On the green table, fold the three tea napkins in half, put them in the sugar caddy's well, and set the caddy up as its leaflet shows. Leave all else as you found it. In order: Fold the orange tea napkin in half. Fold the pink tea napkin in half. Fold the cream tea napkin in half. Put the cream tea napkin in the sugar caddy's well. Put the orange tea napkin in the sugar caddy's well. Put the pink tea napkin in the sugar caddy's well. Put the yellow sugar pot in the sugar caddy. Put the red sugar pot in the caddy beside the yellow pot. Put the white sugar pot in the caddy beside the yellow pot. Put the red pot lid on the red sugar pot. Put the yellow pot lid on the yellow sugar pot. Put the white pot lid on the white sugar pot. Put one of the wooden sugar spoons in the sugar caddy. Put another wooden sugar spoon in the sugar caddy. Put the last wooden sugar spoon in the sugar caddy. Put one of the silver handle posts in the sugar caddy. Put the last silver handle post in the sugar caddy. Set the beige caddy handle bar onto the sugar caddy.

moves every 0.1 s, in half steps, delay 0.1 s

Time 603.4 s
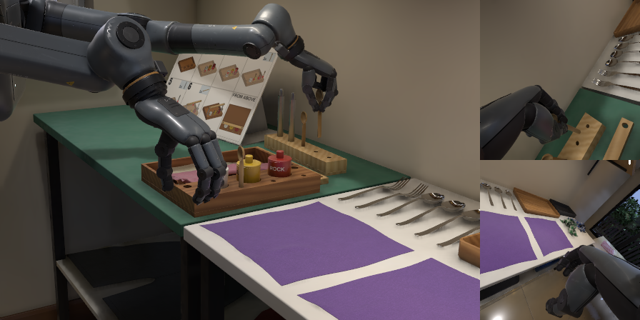C516 R484572473502600499588498452055t516511624i527582625m506583625r484583621e376512454 L547574618506599510401507486000t517461623i524449624m506445624r487458557e437537647

L490476441500504500500
L484484442
L476490441
L472496444
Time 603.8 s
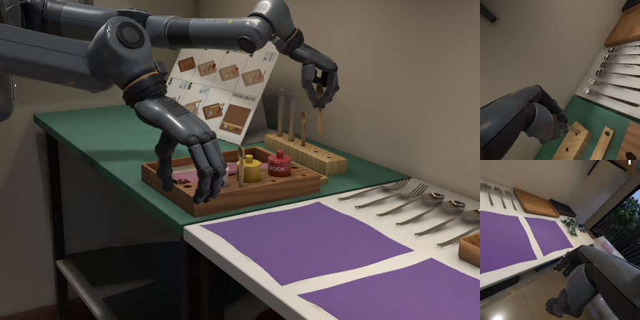C516 R484572473502600499588498452055t516511624i527582625m506583625r484583621e376512454 L545569605506599510401507488000t517461623i524449624m506445624r487458557e439534642

L468500443
L465500445
L465500445
L465500445
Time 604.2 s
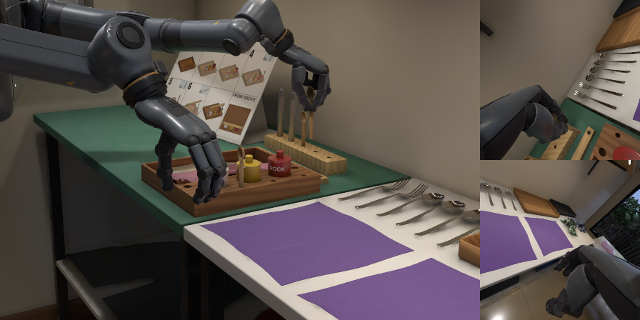C516 R484572473502600499588498452055t516511624i527582625m506583625r484583621e376512454 L539569593506599510401507488000t517461623i524449624m506445624r487458557e439536640

L466500443e501498486
L466500443
L466500443t500486495i500504498m500508496r500499499
L465504447
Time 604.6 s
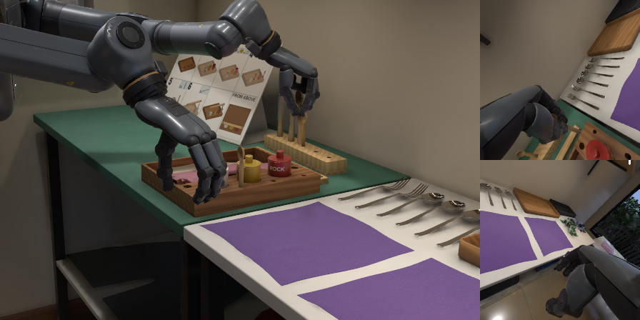C516 R484572473502600499588498452055t516511624i527582625m506583625r484583621e376512454 L531569581506599510401508488000t517461623i524449624m506445624r487458557e439536637

L464508451
L461520458
L463532469
L473544481
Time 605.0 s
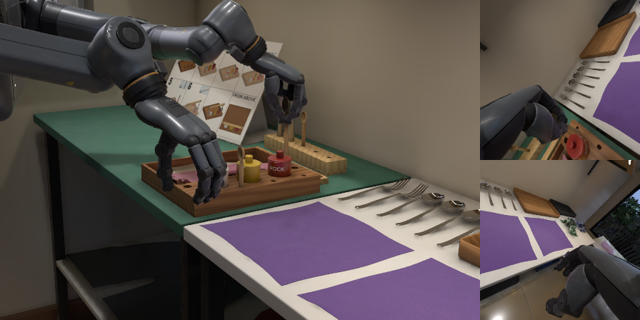C516 R484572473502600499588498452055t516511624i527582625m506583625r484583621e376512454 L523571570506599510401507488000t517460623i524449624m506445624r486457556e439539633

L485550491
L494540497
L500526500
L500512500
